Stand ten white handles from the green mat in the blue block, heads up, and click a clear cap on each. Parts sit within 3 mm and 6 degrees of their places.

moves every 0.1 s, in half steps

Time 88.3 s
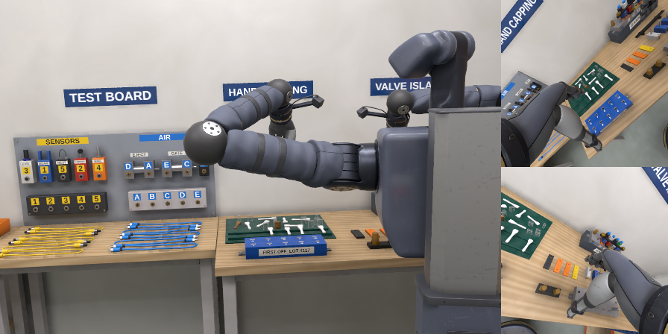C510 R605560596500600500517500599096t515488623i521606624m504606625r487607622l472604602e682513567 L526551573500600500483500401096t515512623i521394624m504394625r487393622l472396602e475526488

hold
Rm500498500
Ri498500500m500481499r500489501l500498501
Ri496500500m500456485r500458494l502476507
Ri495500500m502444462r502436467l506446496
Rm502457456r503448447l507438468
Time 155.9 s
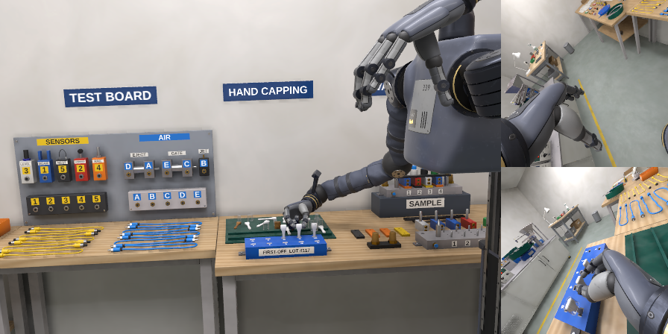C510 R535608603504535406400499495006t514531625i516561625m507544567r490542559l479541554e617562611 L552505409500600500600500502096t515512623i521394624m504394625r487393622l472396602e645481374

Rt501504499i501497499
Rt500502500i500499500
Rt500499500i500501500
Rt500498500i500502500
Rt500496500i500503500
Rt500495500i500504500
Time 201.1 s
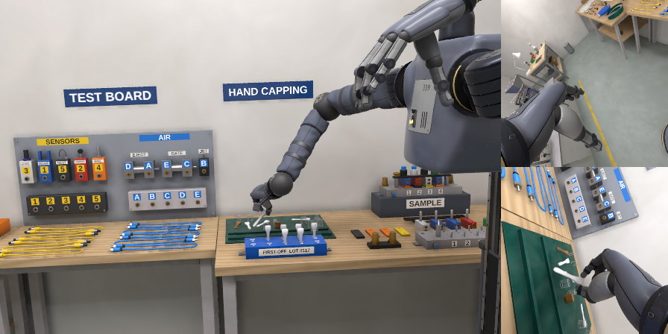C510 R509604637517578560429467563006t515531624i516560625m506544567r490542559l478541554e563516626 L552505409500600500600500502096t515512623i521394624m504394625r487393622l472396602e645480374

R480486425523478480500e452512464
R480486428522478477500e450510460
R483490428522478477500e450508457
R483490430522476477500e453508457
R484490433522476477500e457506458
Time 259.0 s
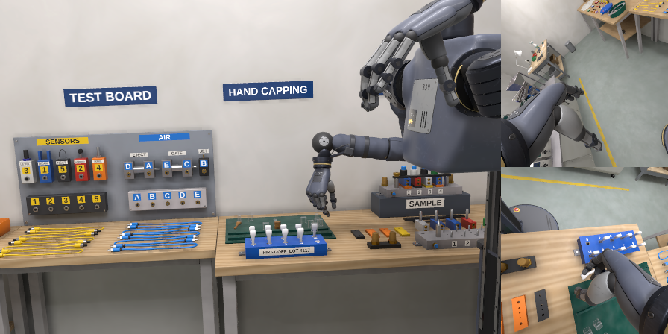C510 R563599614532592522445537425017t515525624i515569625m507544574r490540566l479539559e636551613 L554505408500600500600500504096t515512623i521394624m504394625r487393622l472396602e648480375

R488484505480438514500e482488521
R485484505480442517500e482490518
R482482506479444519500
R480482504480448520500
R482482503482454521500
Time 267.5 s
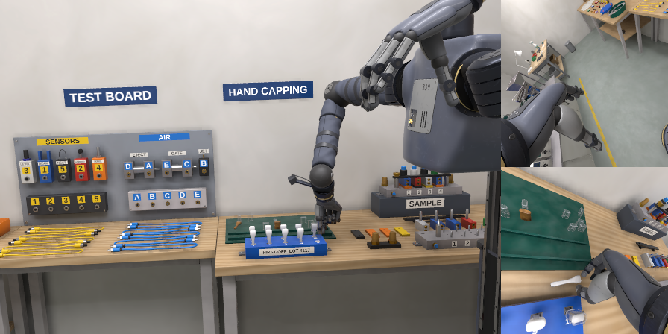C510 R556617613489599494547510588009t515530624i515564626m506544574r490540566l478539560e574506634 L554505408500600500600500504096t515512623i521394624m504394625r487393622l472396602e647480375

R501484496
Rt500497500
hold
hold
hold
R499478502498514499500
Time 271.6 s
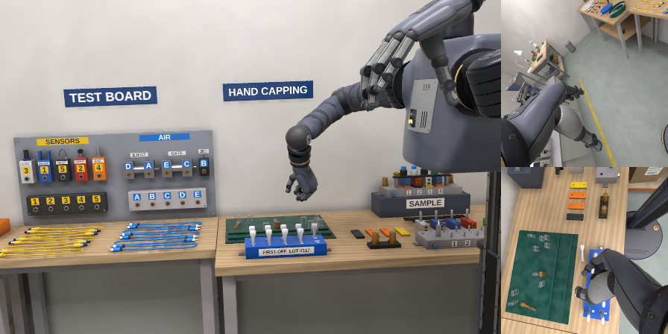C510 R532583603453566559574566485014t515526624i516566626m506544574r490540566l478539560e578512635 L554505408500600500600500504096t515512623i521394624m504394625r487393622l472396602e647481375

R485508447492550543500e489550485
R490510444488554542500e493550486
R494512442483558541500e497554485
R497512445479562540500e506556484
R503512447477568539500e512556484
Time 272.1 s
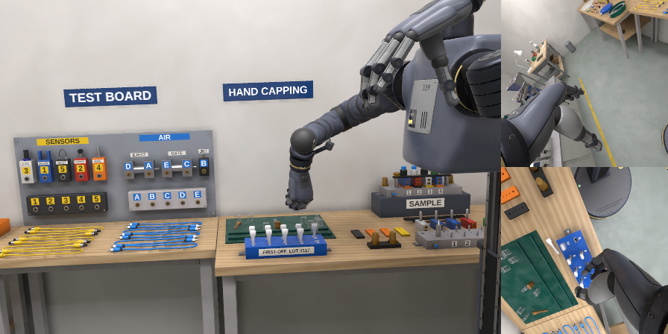C510 R530585589465558573527581449014t515526624i516566626m506544574r490540566l478539560e577527631 L554505408500600500600500504096t515512623i521394624m504394625r487393622l472396602e647481375

R506512450474572536500e518558482
R508512454471576533500e527560481
R508512460470580532500e536558483
R510512467468584531500e543556481
R511510475468586528500e550552482
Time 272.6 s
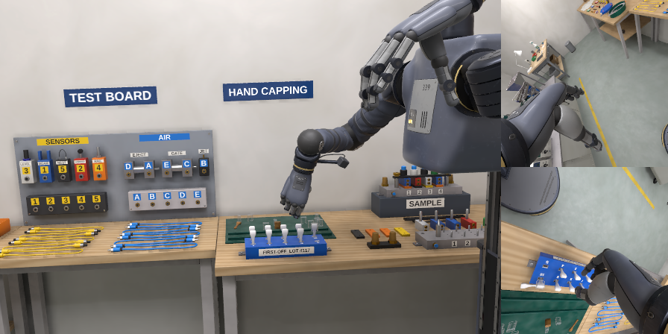C510 R533589577499572570459563434014t515526624i516566626m506544574r490540566l478539560e585542626 L554505408500600500600500504096t515512623i521394624m504394625r487393622l472396602e647481375

R512510484469586526500e555548482
R511508494472588523500e559544480
R512508505473590522500e565538479
R514506515475590520500e568532482
R515506523477588520500e569526481
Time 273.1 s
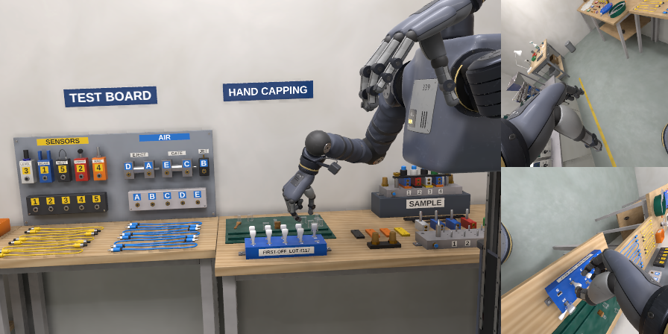C510 R537592575526589536409536478014t515526624i516566626m506544574r490540566l478539560e601553621 L554505408500600500600500504096t515512623i521394624m504394625r487393622l472396602e647481375

R514504533480586520500
R517504541485584521500
R521504549489582519500e570508483
R524500555490578518500e566502485
R524498558493574518500e563498485
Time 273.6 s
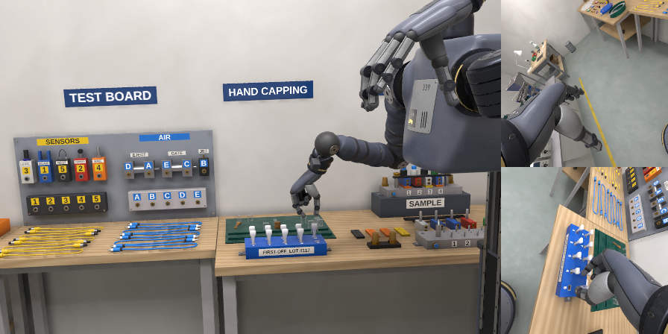C510 R542593586523597502413520545014t515526624i516566626m506544574r490540566l478539560e620556616 L554505408500600500600500504096t515512623i521394624m504394625r487393622l472396602e647481375

R529498559497570519500e561496484
R530496560500564518500e557490486
R531492559501558517500e553488487
R531490559503552515500e547488488
R530490554504548514500e543488490
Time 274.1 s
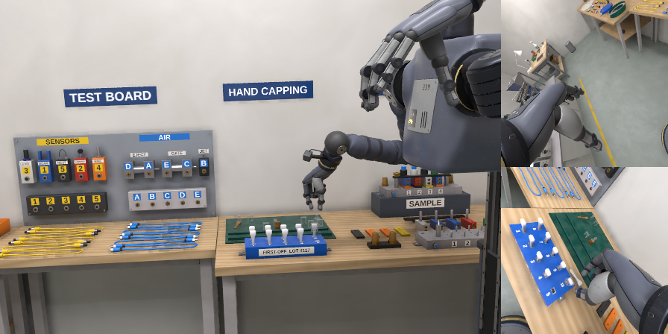C510 R549591601504600492449509586014t515526624i516566626m506544574r490540566l478539560e635553612 L554505408500600500600500504096t515512623i521394624m504394625r487393622l472396602e647481375

R529490549504542514500e536486492
R527490542505534512500e532486490
R524490536505528510500e526488494
R519490530506524508500e520490496
R515494523505518507500e514492496
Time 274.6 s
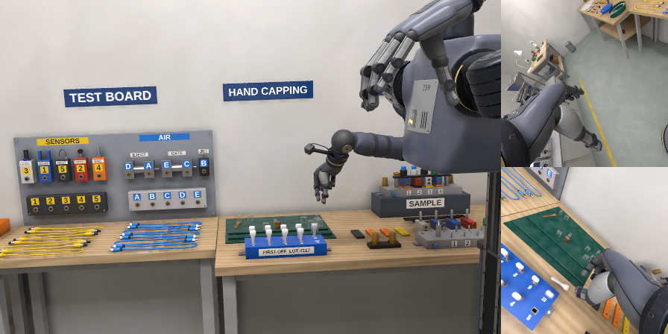C510 R556589612492600496478502597014t515526624i516566626m506544574r490540566l478539560e643550610 L554505408500600500600500504096t515512623i521394624m504394625r487393622l472396602e647481375

R510496513502510504500e510494498
R505498507502504501500
hold
hold
R500536500
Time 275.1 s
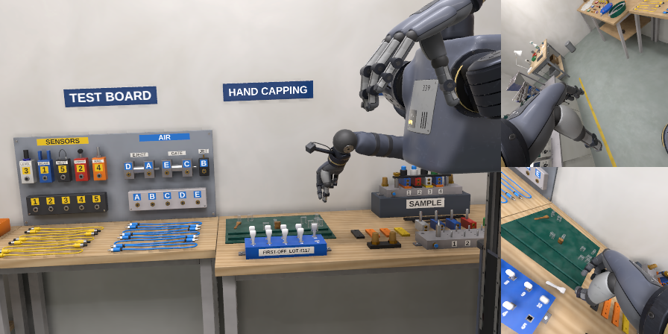C510 R557588614490599498482500598014t515526624i516566626m506544574r490540566l478539560e645549609 L554505408500600500600500504096t515512623i521394624m504394625r487393622l472396602e647481375

R500570500
R501588498e506512481
R500586500500502500500e502514483
R502586501e500518482
R500580500e498518480
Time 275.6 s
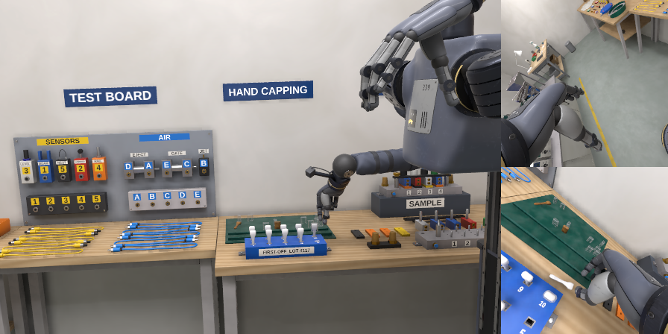C510 R557609614490599498483500599014t515526624i516566626m506544574r490540566l478539560e646553605 L554505408500600500600500504096t515512623i521394624m504394625r487393622l472396602e647481375

R500550500e498512487
hold
hold
hold
R500500500
hold
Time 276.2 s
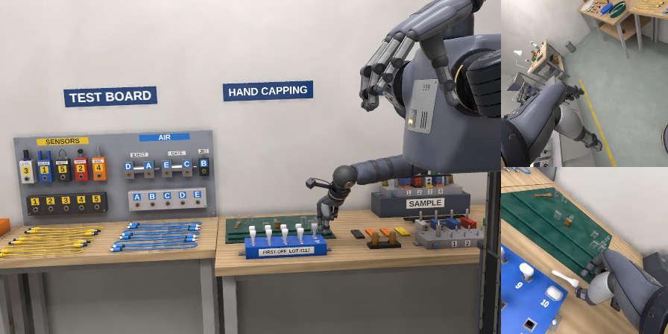C510 R557616614490599498483500599014t515526624i516566626m506544574r490540566l478539560e645555603 L554505408500600500600500504096t515512623i521394624m504394625r487393622l472396602e647481375

R500508500
R500524500
R500532500
R500530500
R500522500500498500500
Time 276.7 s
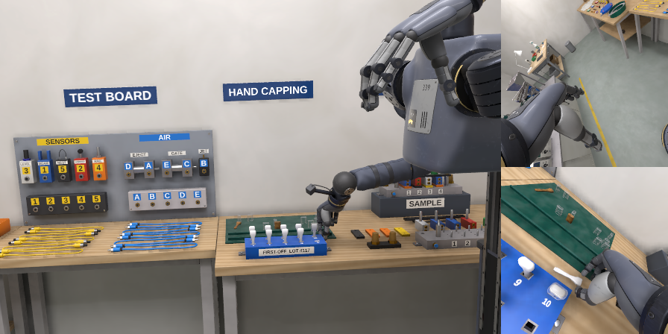C510 R557621614490599498483500599014t515526624i516566626m506544574r490540566l478539560e645557601 L554505408500600500600500504096t515512623i521394624m504394625r487393622l472396602e647481375

R500514500
R500508500
hold
hold
hold
Rt500505500i500495500
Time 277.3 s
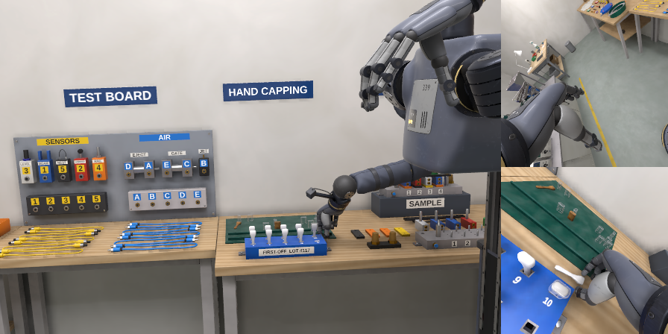C510 R557623614490599498482500598013t515526624i516566626m506544574r490540566l478539560e645557601 L554505408500600500600500504096t515512623i521394624m504394625r487393622l472396602e647481375

hold
Ri500495500
Rt500504500i500494500
Rt500500499i500498499
Rt500504499i500494498m500500499r500500499l500500499
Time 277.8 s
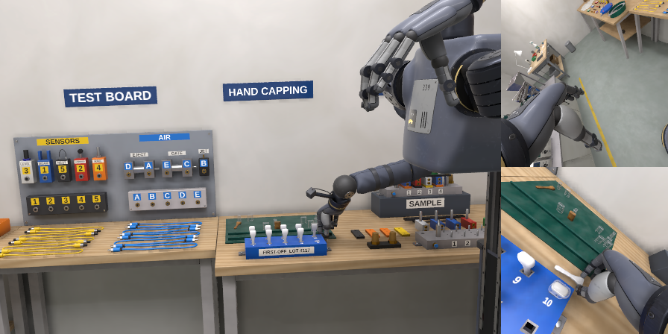C510 R557623614490599498482500598007t515530624i516561626m506544574r490540566l478539560e645557601 L554505408500600500600500504096t515512623i521394624m504394625r487393622l472396602e647481375

Rt501509497i502491496m500500497r500500497l501500497
Rt501512497i502490497
R500490500m500500497r500500497l501501497
R500470500m500500497r500500497l501501497e502490513
R500450497505496497500m500500497r500500497e499486520
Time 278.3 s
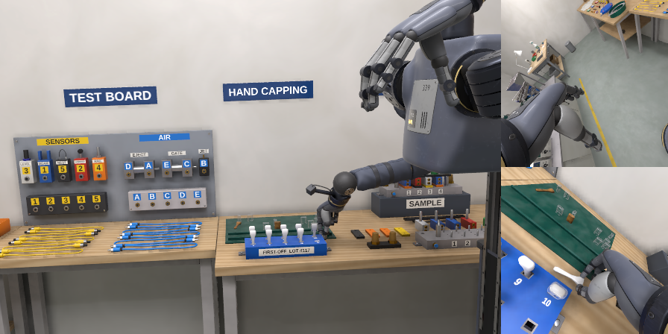C510 R557619614490600499482500598006t515531624i516560625m506544570r490540562l479540555e645556602 L554505408500600500600500504096t515512623i521394624m504394625r487393622l472396602e647481375

R497434492515488489500m500500497r500500497l500500498e487486528
R492426485521482481500m500500497r500500497l500500498e474490533
R490424481525478480500e463492534
R491424477525478480500m500500497r500501497l500501498e457496534
R489424472525478480500e447500534
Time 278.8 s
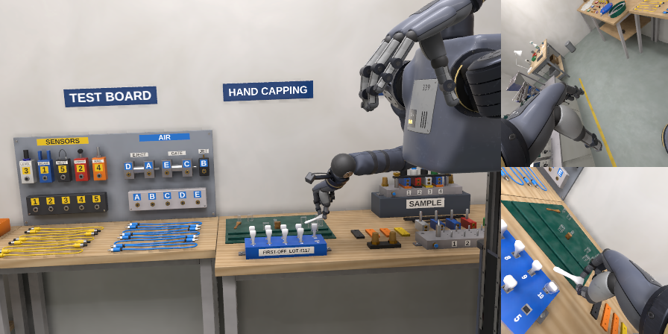C510 R556599610505598519464484592006t515531624i516560625m506544566r490540558l479540552e638553610 L554505408500600500600500504096t515512623i521394624m504394625r487393622l472396602e647481375

R489440470525478480500t502511497m500500497
R489470470525478480500
R489490467525478480500m500501498r500501499l500501499e459532489
R489496464525478480500e472546465
R490498462524478478500e481548455
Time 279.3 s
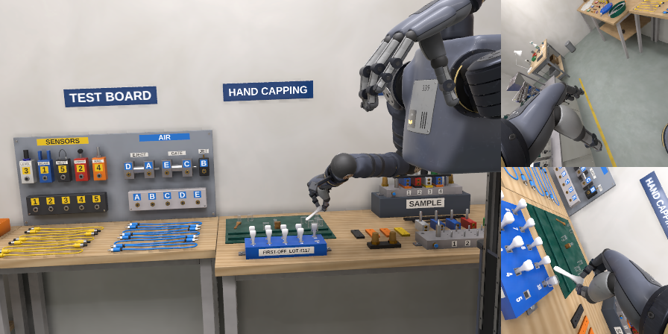C510 R553592602516589543442473577006t515531624i516560625m506545563r490541556l478542551e626560610 L554505408500600500600500504096t515512623i521394624m504394625r487393622l472396602e647481375

R489500464525478480500r499502499e485542453
R489500464525478480500e492538451
R490502465525478480500e498534451
R490502465525478480500e503530450
R490502468525476480500e509526450
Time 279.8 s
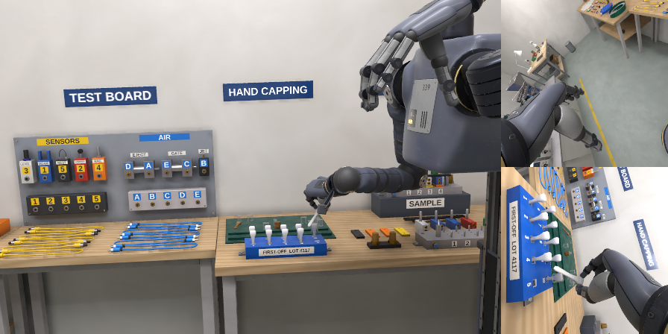C510 R551592594520572566423470556006t515531624i516560625m506545563r490543556l478542551e624569597 L554505408500600500600500504096t515512623i521394624m504394625r487393622l472396602e647481375

R492504469525476480500e515522452
R495508472525478480500e519518453
R497510476525478480500e525512456
R496512480525478480500e530506459
R497512485524478481500e533502465
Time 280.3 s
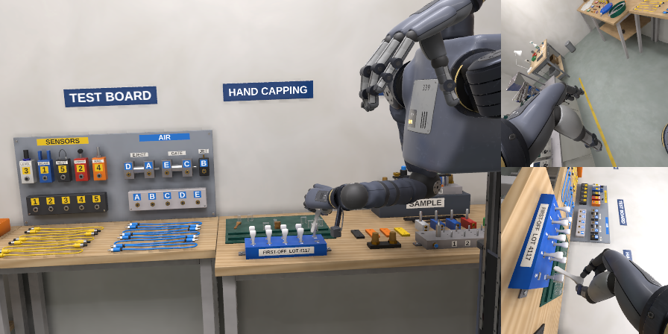C510 R549593588516551585409475532006t515531624i516560625m506545563r490543556l478542551e629574585 L554505408500600500600500504096t515512623i521394624m504394625r487393622l472396602e647481375

R499512489524478481500e525496487
R501512496525478480500e512492510
R501512498525476480500
R503512500524476481500
R503510500524478481500
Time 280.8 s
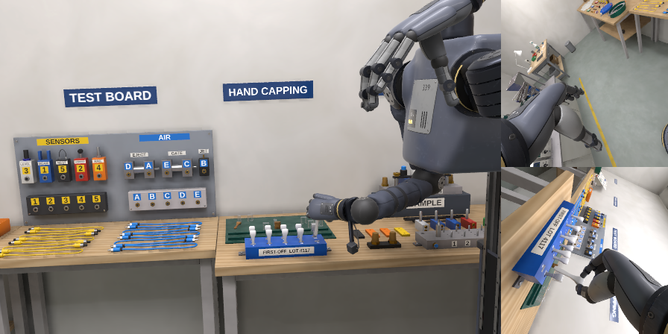C510 R549595587504528596401488508006t515531624i516560625m506545563r490543556l478542551e633572587 L554505408500600500600500504096t515512623i521394624m504394625r487393622l472396602e647481375

R503510500525478480500
R503512500524478481500
R503512500519484487500
R500516500509492492500
R500514500
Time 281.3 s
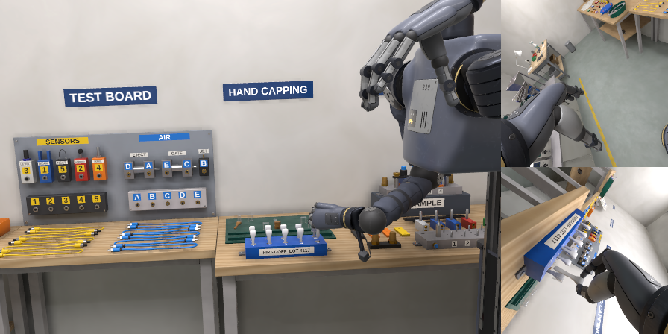C510 R549598587493512599400501493006t515531624i516560625m506545563r490543556l478542551e633569592 L554505408500600500600500504096t515512623i521394624m504394625r487393622l472396602e647481375

hold
hold
hold
R497502500499504502500
R494506500500510503500
R494508498500510503500
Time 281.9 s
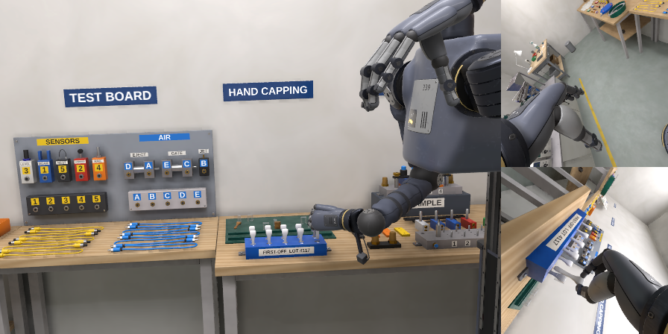C510 R548599587496512599400500496006t515531624i516560625m506545563r490543556l478542551e632570590 L554505408500600500600500504096t515512623i521394624m504394625r487393622l472396602e647481375

R497510497499506502500
R498510499
R500512500
R500512500
R500512500
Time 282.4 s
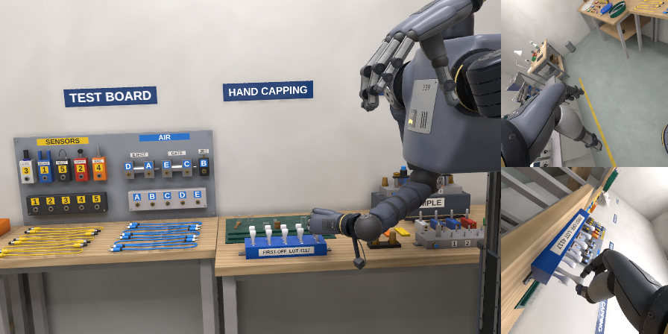C510 R548602587499512599400499499006t515531624i516560625m506545563r490543556l478542551e631572588 L554505408500600500600500504096t515512623i521394624m504394625r487393622l472396602e647481375

R500512500
R500512500
R500512500
R500512500
R500512500
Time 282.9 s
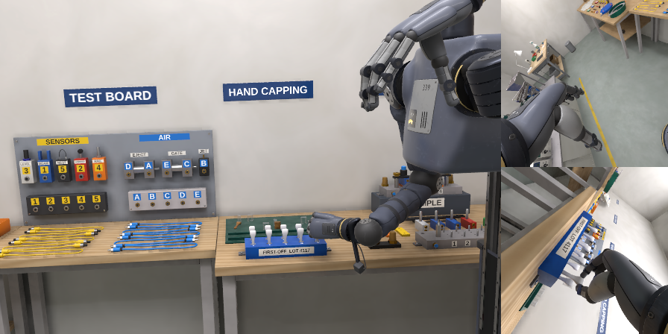C510 R548605587499512599400499499006t515531624i516560625m506545563r490543556l478542551e631572587 L554505408500600500600500504096t515512623i521394624m504394625r487393622l472396602e647481375

R500510500
R500510500
R500508500
hold
hold
